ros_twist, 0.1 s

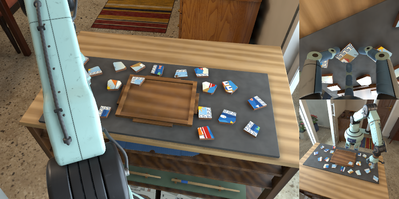R 439 337 33, 0 0 -100, 70 -72 0, 54, tips 0 -35 147, 30 18 147, -30 17 147. Base. Camera -160 -170 718, 63 22 -75, 28 -96 -5

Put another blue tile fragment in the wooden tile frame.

twist: {linear: {x: 0.000, y: 0.000, z: 0.000}, angular: {x: 0.00, y: 0.00, z: 0.00}}
gripper: {position: 0.052}
thumb: {thumb_x: 0.000, thumb_y: 0.026, thumb_z: -0.002}
index: {index_x: -0.021, index_y: -0.011, index_z: 0.001}
middle: {middle_x: 0.026, middle_y: -0.010, middle_z: 0.000}
cmd_vel: {linear: {x: 0.000, y: 0.000}, angular: {z: 0.00}}
